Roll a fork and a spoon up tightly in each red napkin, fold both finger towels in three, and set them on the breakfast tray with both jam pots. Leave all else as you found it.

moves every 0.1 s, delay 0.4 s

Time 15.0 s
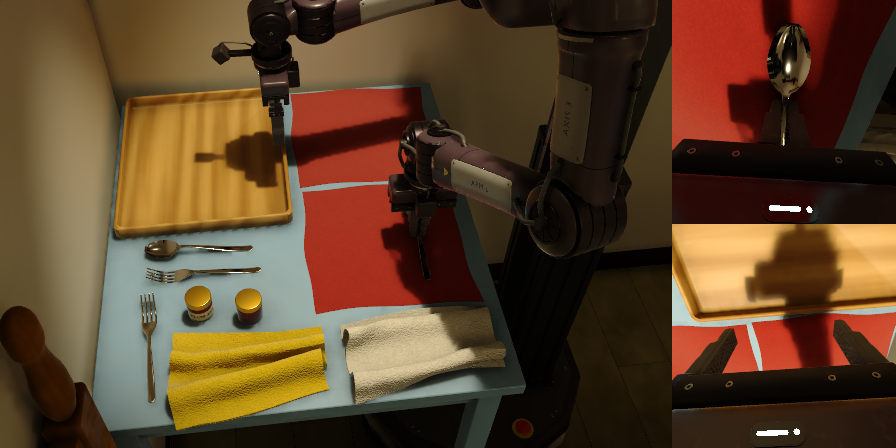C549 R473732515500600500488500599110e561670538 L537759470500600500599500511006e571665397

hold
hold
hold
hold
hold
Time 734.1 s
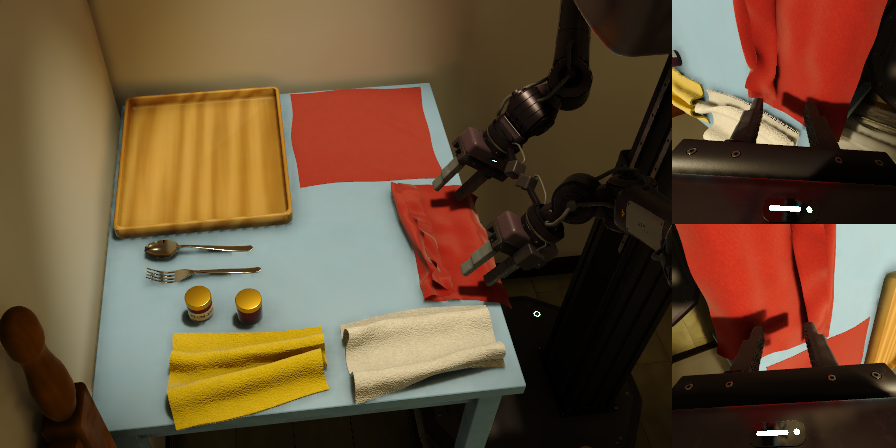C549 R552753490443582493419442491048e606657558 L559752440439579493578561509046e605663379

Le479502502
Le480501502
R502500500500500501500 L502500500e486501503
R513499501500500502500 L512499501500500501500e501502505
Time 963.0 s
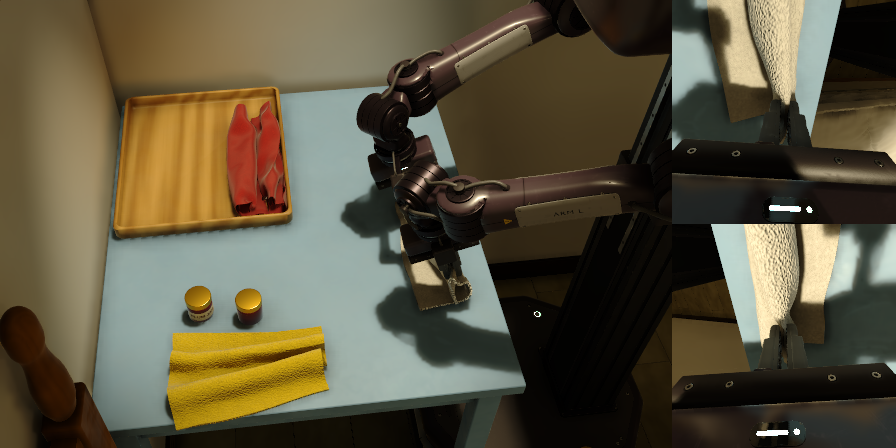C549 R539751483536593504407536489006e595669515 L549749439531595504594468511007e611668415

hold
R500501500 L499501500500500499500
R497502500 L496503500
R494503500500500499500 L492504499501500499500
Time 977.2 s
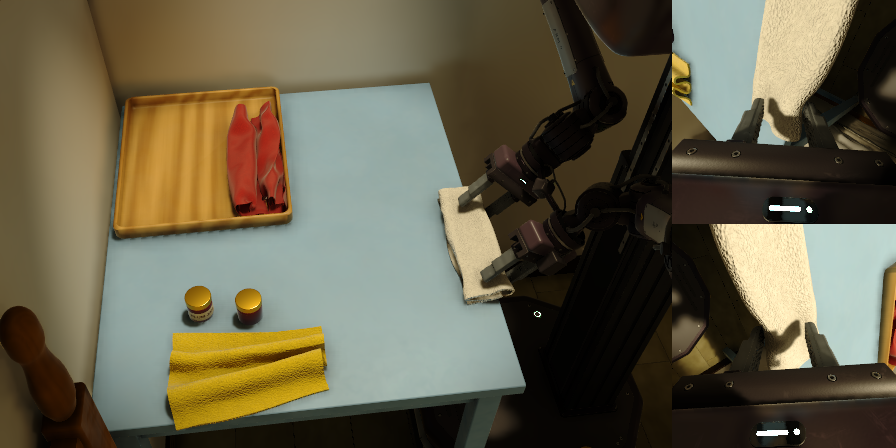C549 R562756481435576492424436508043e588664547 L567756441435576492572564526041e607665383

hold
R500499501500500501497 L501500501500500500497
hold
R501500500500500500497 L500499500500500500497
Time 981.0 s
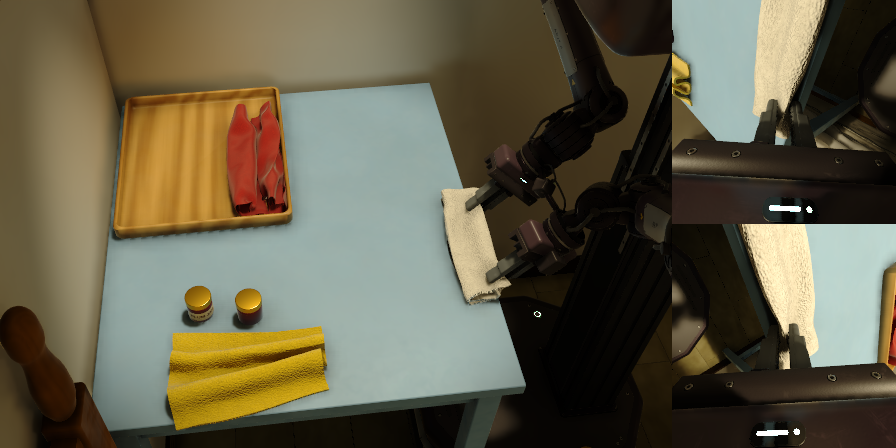C549 R562756481435575492424435509010e589664547 L567756441435576492572564526014e607665384

R488477499501499503500e505497508 L489478498498501502500e505496492
R486478498502498504500e506497508 L485478498497502503500e507497494
R483480498502498504500e505497506 L482480498497503504500e507497495
R480483498502498504500e505497506 L481482497497503504500e506497495
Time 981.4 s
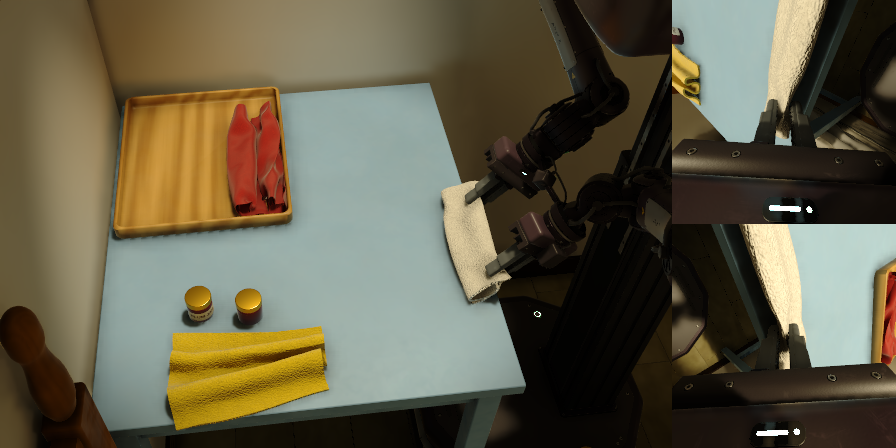C549 R561750481435576492424436508010e587664549 L566750441435575493572565526014e606664381

R478485497502497504500e504497505 L479485497497502503500e505498496
R477486497502497504500e504498504 L476486497498502503500e505498498
R475487498502498504500e503498503 L475488497498502503500e503499498
R475489498501499503500 L475489497498502503500e497500498
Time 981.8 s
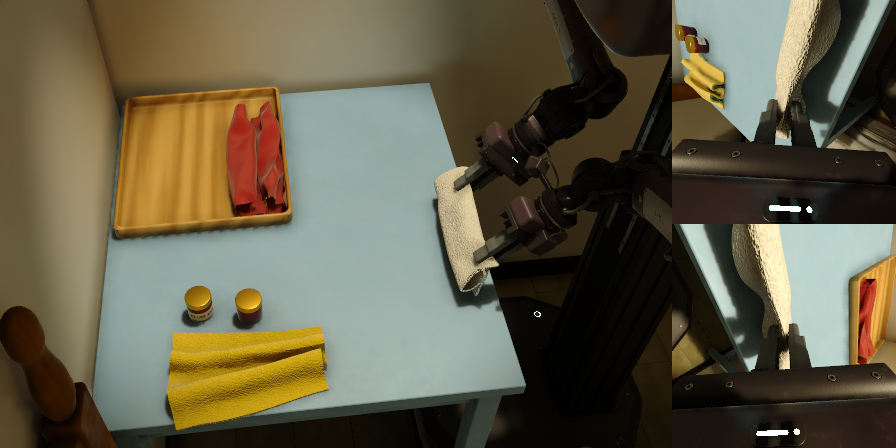C549 R554741480432573492427432505010e588662552 L558741440432572492570568521014e608663378

R475491497501499503500 L475491497498501503500
R475492497501498503500 L475493496498501502500
R475494497501499503500 L475494497498501502500
R475495497501499502500 L475494497499501502500
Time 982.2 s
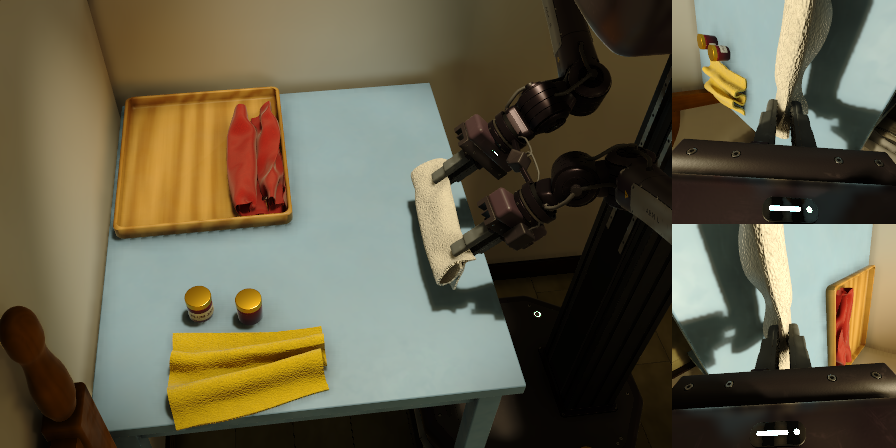C549 R545736479429569492430428500010e590661554 L549736439429570492568571517014e610662377

R475494497501499502500 L476495497499501502500
R476495498501499502500 L475495496
R476496498 L476496497499500501500
R476497498500500502500 L476497497499500502500
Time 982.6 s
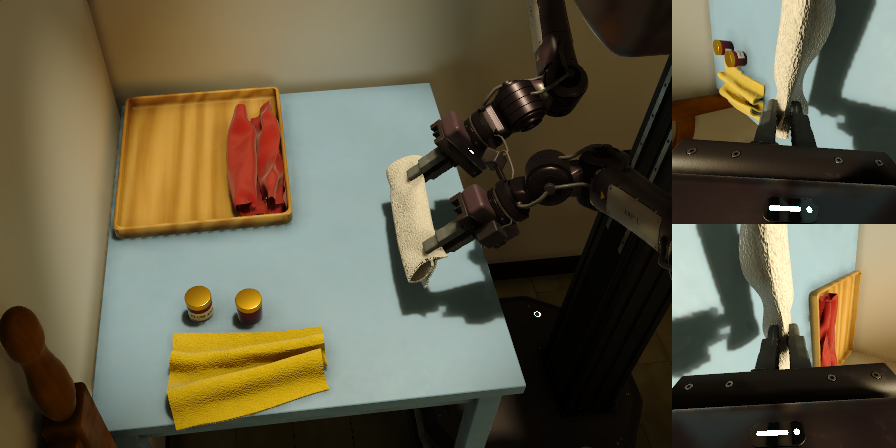C549 R532732478426567491433426498010e586662554 L536733438426567491566574513014e606662376

R480498498 L481498498
R486498498 L486498498e490498498
R493499499 L494499499
hold
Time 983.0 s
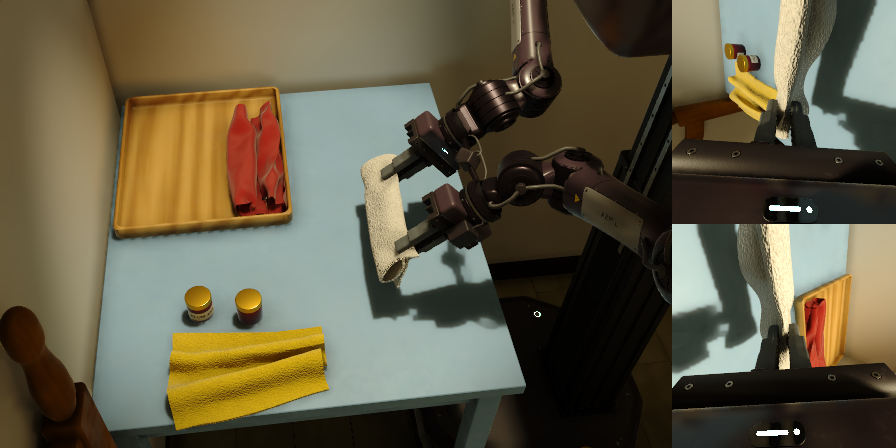C549 R521731476425565491435424496010e581661553 L525731436425565491564576511014e602662375

hold
L501499500
hold
hold
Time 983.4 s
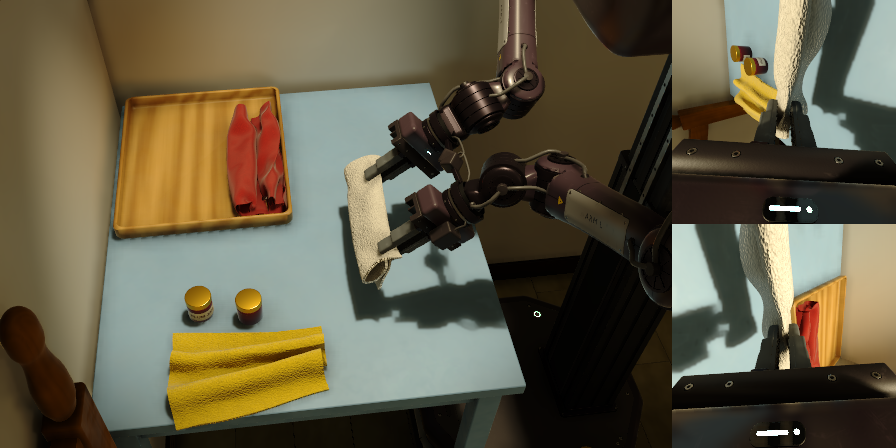C549 R515730476424565491436424497010e579661553 L519731436424565491564576511014e598661375

hold
hold
hold
hold
hold
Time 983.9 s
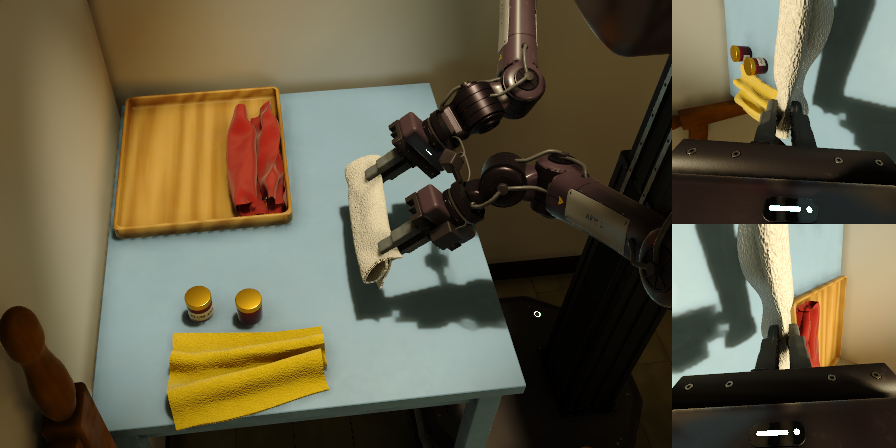C549 R515730476424565491435424497010e579661553 L520731436424565491564576511014e598661375

hold
R494498501500498500500 L496499501500499500500
R486498502501497500500 L489498503500498500500
R477498504501497500500 L482497505500497500500
R472497505500496500500e484491511 L479498506500496499500
R469497505500495500500 L476497506500495499500
R469497504500494500500 L476497506500494500500
R469496504500494499500 L476496506500494500500
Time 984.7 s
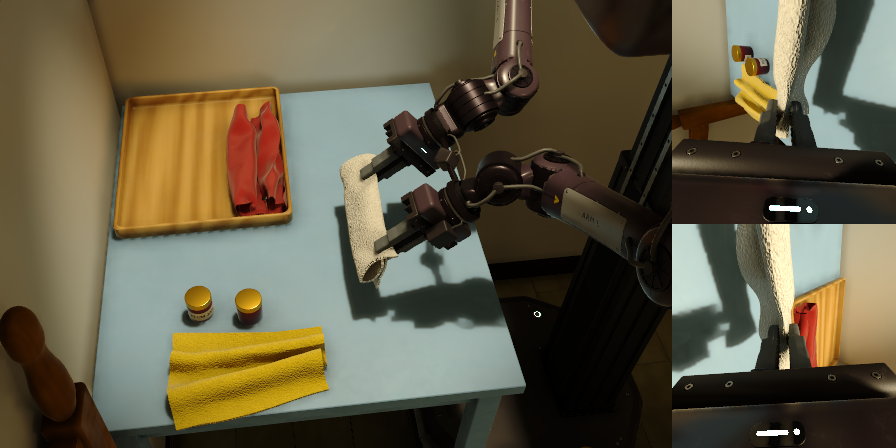C549 R512730476424565490435424495010e577660554 L517730436424564490563576512014e597662377

R469496505500494499500 L476496506500495499500
R469496504500494499500 L476497506500495499500
R468496504500495500500 L476497506500495500500
R469497504500495500500 L476496505501494500500
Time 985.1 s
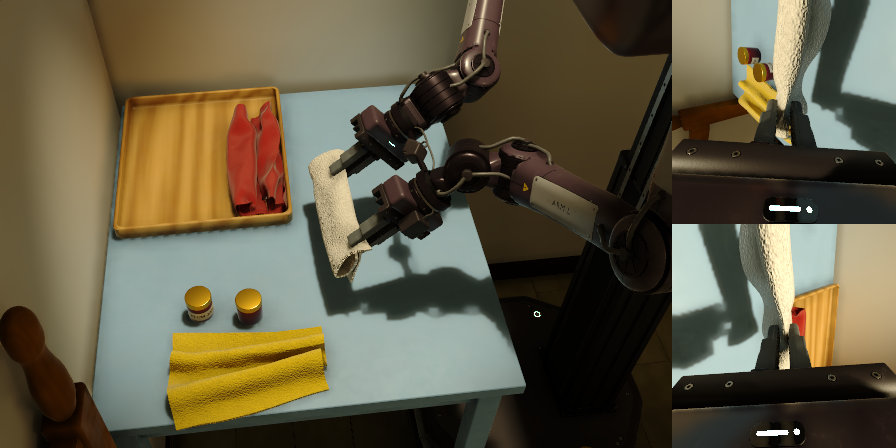C549 R500729478425565486436424491010e571657558 L508730439426565485563576516014e592664384

R469496504500494499500 L476496505501494499500
R470496504501494499500 L477497506500495499500
R472497504501495499500 L478497505500496500500
R477497502500496500500 L483497504500496500500
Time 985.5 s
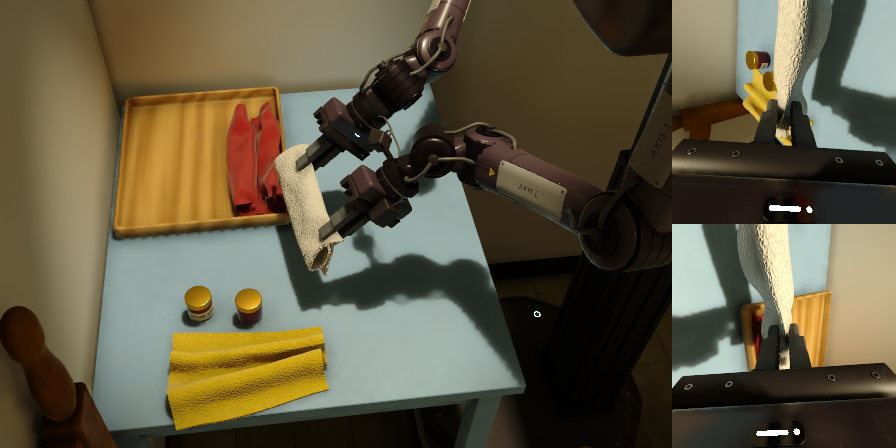C549 R486728480428566479436425486010e566654560 L497729441428566479562575521014e586666393

R484497501500497500500 L488497502500497500500
R493498500 L495498500
L500499499
L502499499
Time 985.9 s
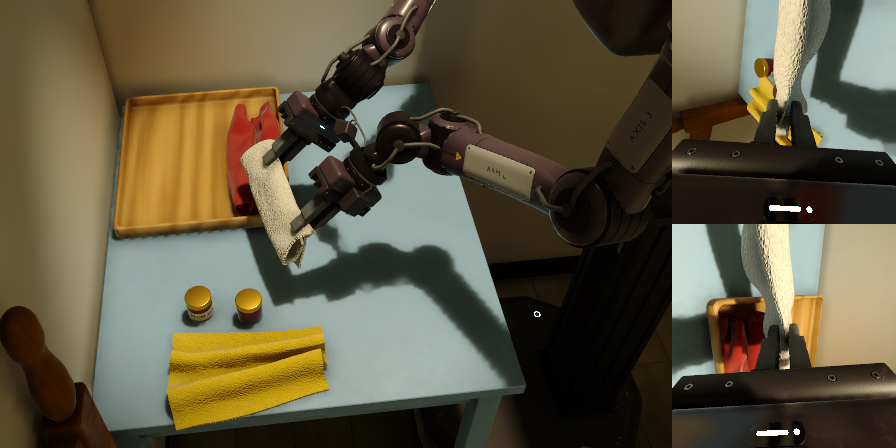C549 R470727482431567474436426480010e560652560 L484727444430567473561574527014e579665402

hold
R501499500
hold
L501499499
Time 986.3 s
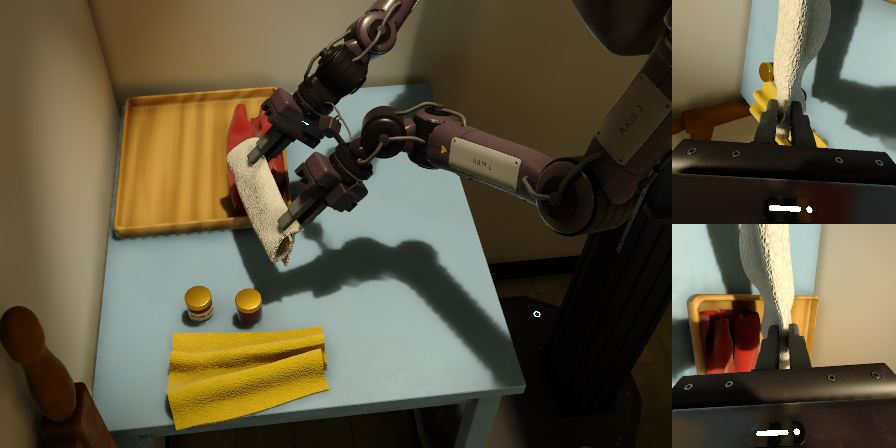C549 R466727482431567472437426478010e558651559 L481727445431567472560574529014e576665405

hold
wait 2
Re506506496
Re515513491
Re519516488
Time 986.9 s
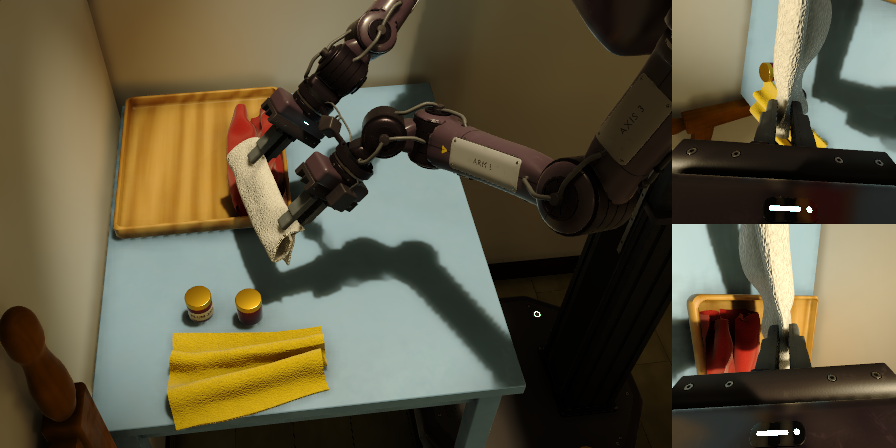C549 R466727482431567472437426478010e558651559 L481727445431567472560574529014e576665405

R501499499e520516486
Re520516484
Re520515482
Re520514480
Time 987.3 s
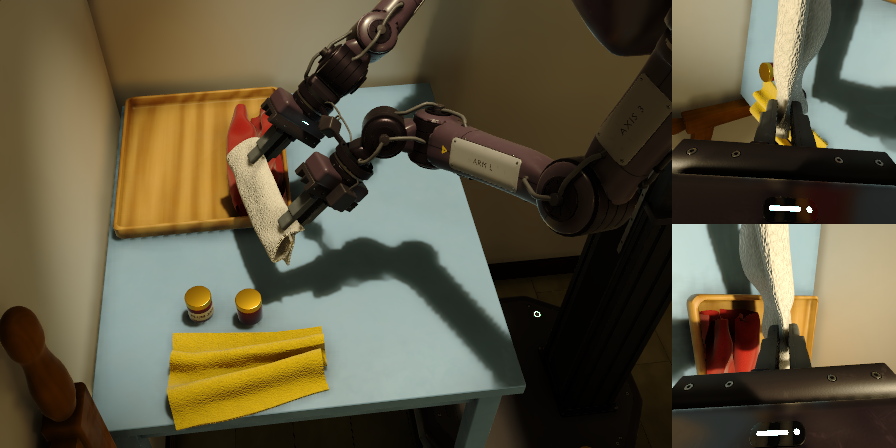C549 R466727482431567472437426478010e561654558 L481727445431567472560574529014e576665405

Re519513478
Re518512476
R501499500e512508482
Re504503491
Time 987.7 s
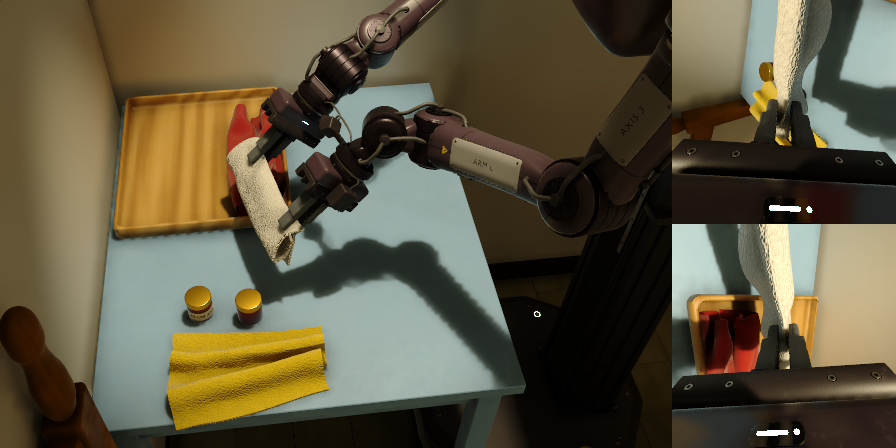C549 R466727482431567471437426478010e571660551 L481727445431567472560574529014e576665405

L501499499
hold
hold
hold
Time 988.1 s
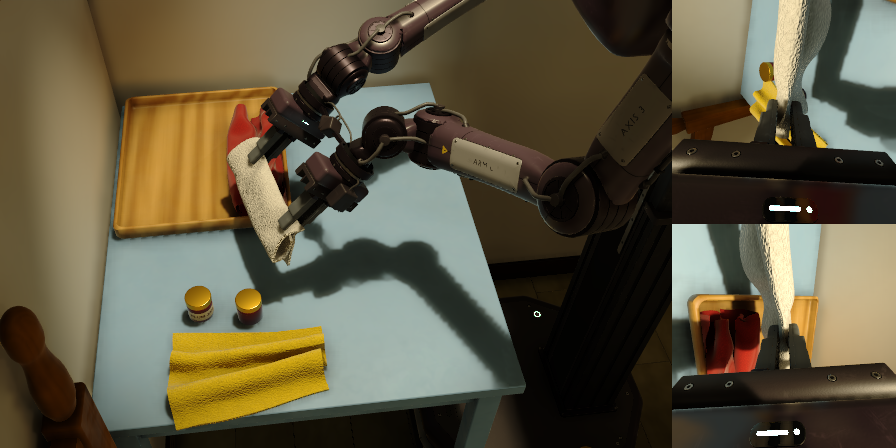C549 R466727482432567471437426478010e579665543 L481727445431567472560574529014e576665405

B504494500
B512482500
B520471500
B522466500
B519470500
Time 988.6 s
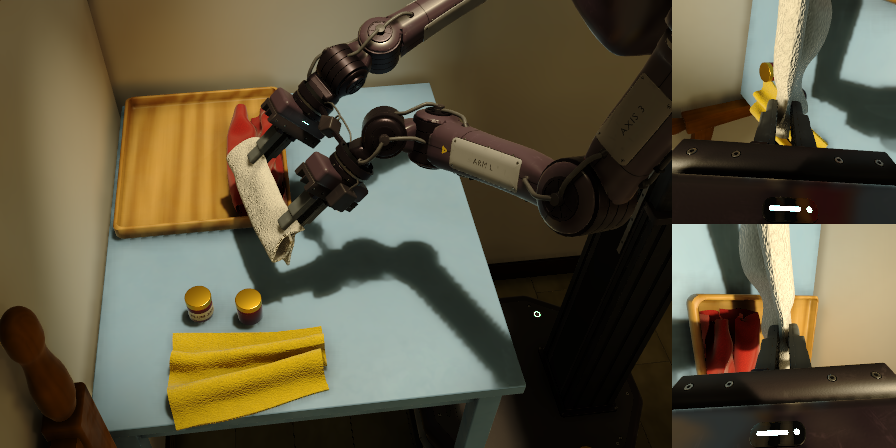C549 R466727482431567472437426478010e579665542 L481727445431567472560574529014e576665405

B512483500
R507496496501499501500 B507496495
B511502481
B522503463
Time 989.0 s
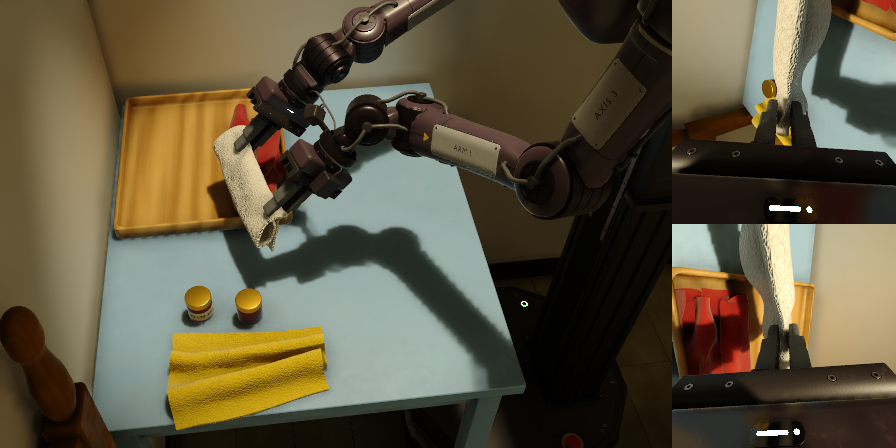C549 R457727492431567472437426478010e570665552 L472727455431567472560574529014e568665415

B533502448
B539501441
B540500440
B535500446
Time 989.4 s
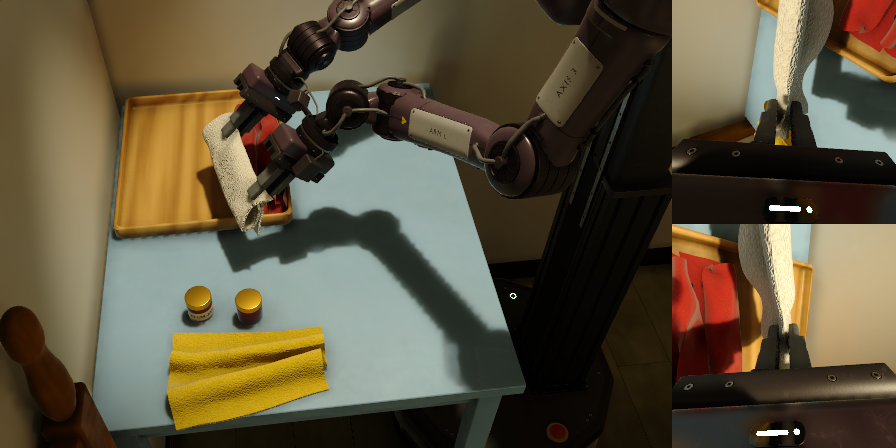C549 R453727499431567472437426479010e567665557 L467727461431567472561574528014e562665418

L506497498500499500500 B527500458
B515500476
hold
hold
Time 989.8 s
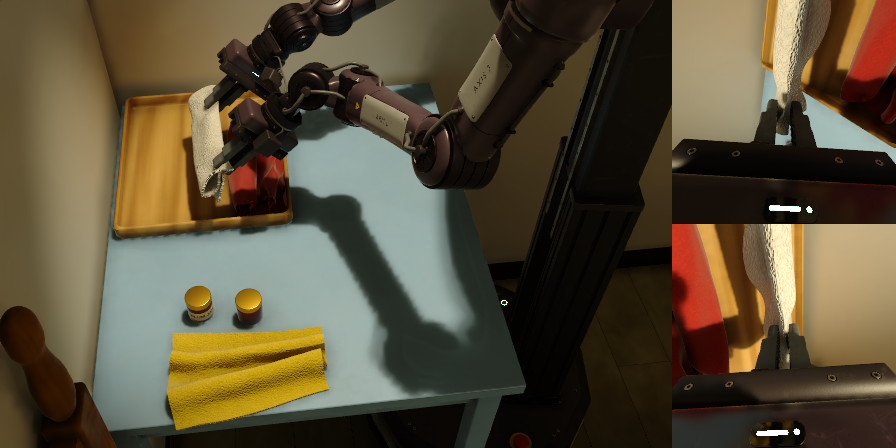C549 R443727519428567484434426488010e564665559 L451727479427567484564574518014e536665425

R500499499500501500500
hold
hold
L499500500
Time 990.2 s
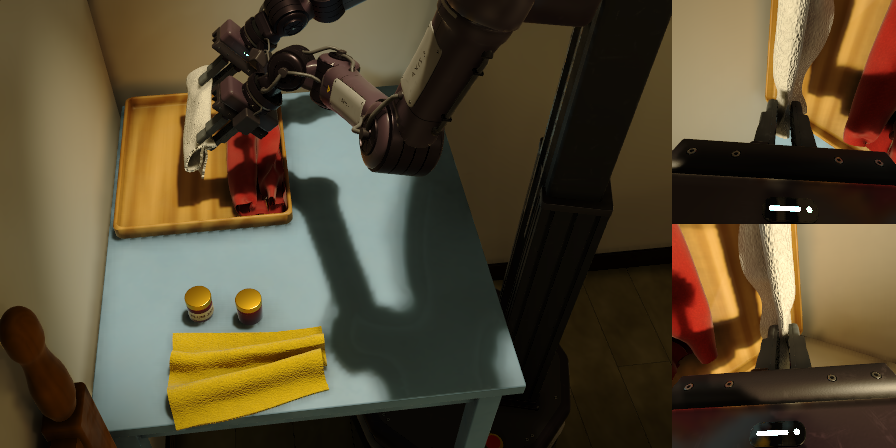C549 R438727535426567491433426495010e565665562 L442727495427567491566574511014e524665429

hold
hold
hold
hold
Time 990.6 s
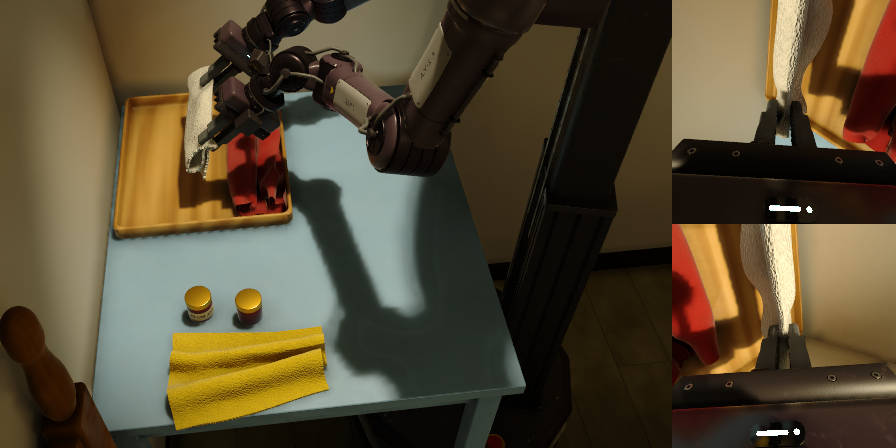C549 R439727534426567491433426496010e564665561 L443727494426567491566574512014e524665429

hold
hold
hold
hold
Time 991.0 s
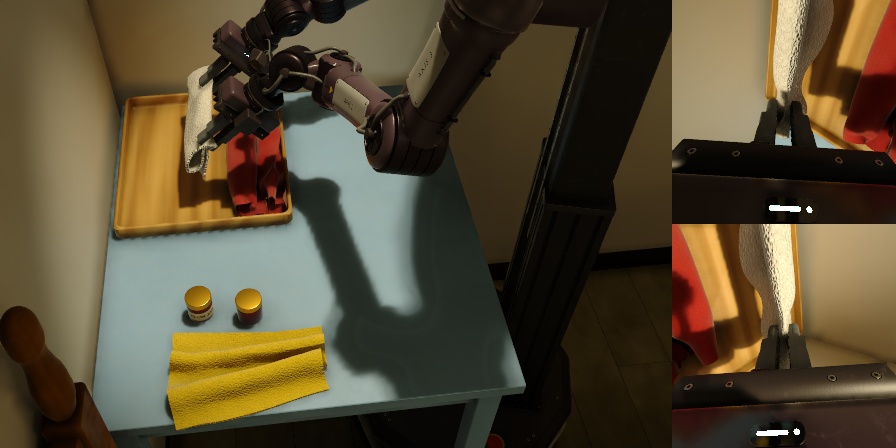C549 R439727534426567491433426496010e564665561 L443727494426567491566574512014e524665429

hold
L501499499
hold
hold
